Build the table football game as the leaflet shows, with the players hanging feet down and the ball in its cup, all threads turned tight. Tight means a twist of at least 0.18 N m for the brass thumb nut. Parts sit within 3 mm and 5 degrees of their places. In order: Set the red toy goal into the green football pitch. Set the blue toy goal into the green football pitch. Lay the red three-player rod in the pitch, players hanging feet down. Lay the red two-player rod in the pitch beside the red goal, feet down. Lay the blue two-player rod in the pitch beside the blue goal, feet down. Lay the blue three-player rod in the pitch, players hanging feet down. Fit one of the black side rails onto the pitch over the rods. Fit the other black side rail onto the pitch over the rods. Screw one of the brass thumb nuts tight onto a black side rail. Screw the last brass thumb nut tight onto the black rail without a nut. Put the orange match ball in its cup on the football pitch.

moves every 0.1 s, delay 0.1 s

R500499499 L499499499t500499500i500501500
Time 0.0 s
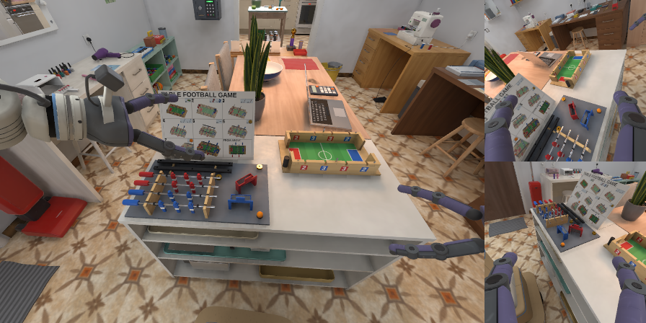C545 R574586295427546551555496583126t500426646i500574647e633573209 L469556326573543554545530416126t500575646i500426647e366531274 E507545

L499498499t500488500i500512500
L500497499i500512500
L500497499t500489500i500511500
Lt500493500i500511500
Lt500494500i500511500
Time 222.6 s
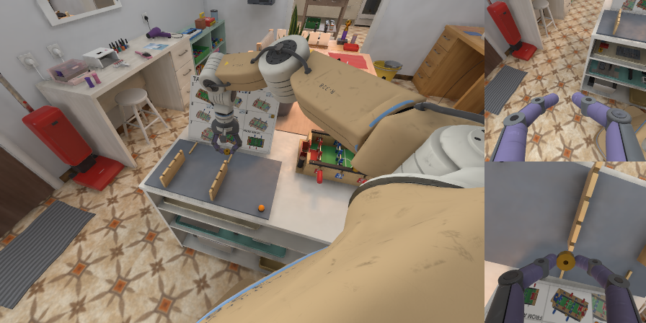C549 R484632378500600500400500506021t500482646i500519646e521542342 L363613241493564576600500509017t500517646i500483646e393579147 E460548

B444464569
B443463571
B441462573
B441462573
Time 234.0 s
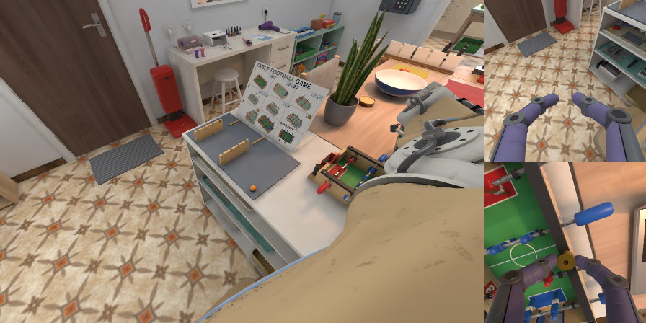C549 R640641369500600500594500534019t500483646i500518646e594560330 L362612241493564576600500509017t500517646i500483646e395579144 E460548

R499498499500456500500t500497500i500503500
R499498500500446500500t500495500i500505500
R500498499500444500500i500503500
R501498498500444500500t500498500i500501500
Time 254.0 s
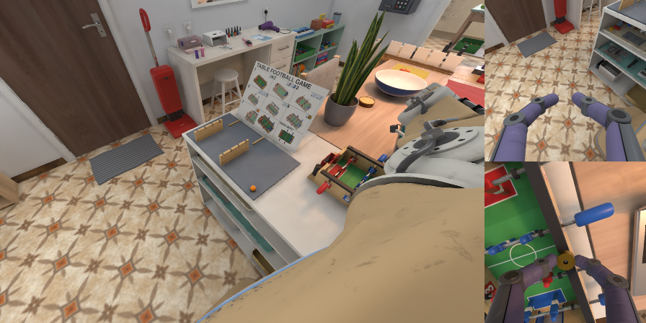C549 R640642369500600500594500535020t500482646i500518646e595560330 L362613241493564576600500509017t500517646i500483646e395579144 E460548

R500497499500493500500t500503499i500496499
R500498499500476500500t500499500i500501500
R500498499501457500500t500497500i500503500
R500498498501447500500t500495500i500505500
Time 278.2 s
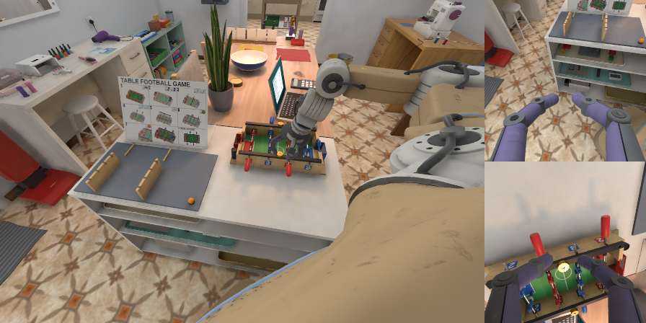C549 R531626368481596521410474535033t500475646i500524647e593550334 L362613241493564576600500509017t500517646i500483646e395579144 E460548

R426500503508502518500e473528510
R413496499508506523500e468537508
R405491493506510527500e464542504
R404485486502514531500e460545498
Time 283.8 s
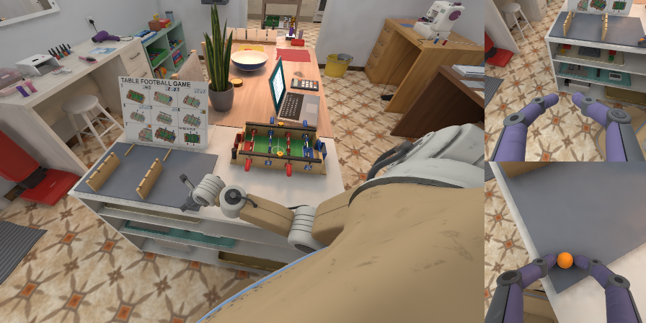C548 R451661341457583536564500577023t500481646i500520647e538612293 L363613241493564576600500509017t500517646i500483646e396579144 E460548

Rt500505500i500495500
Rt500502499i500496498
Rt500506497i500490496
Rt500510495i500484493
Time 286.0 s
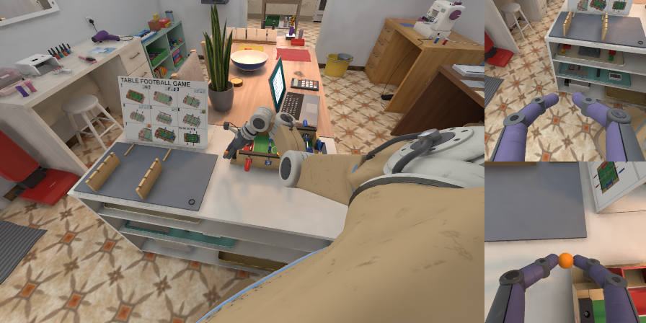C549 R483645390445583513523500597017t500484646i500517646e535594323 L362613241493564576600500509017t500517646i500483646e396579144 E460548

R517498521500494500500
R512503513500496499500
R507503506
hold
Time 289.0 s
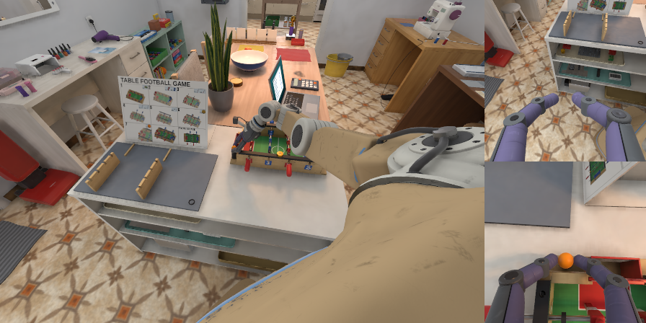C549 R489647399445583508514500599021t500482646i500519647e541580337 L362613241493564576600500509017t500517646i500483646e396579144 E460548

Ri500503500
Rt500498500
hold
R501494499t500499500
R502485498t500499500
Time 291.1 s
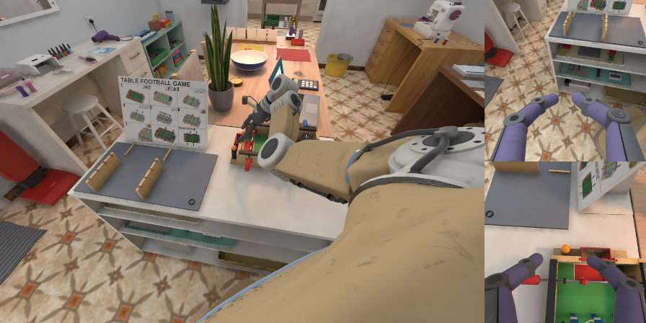C549 R499623397445583509515500599060t500461646i500537646e522586326 L362613241493564576600500509017t500517646i500483646e396579144 E460548

R516470498
R511479498
R506490499
hold
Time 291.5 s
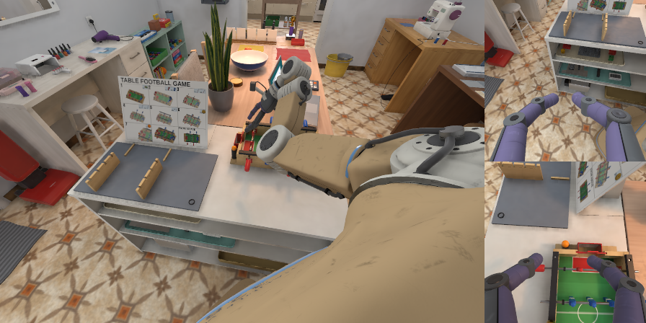C549 R504612396445583508515500599060t500461646i500538646e521582328 L362613241493564576600500509017t500517646i500483646e396579144 E460548

hold
hold
hold
R501499500
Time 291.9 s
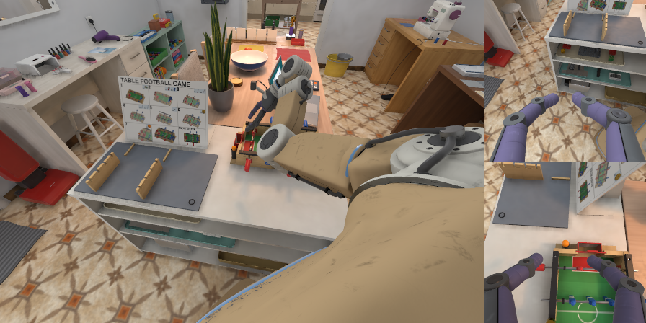C549 R504612396445583508514500599060t500461646i500538646e521582329 L362613241493564576600500509017t500517646i500483646e396579144 E460548

hold
hold
R501499500
hold
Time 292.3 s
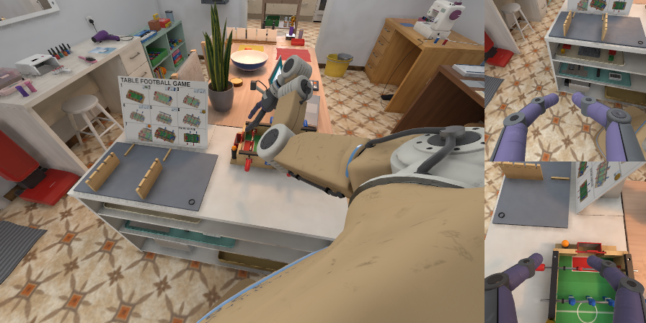C549 R504612396445583508514500599060t500461646i500538646e521582329 L362613241493564576600500509017t500517646i500483646e396579144 E460548

done
